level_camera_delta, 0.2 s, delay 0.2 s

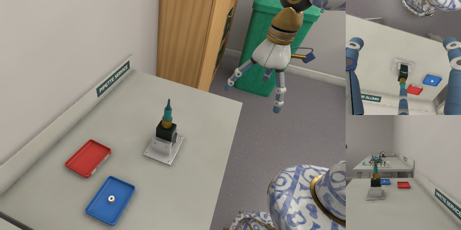R 269 357 500, 0 100 0, -59 0 -81, 142, tips 0 -82 147, 71 41 147, -71 41 147. Base. Camera 1433, 6 69 72, 100 -9 0

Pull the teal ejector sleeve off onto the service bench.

B508502509
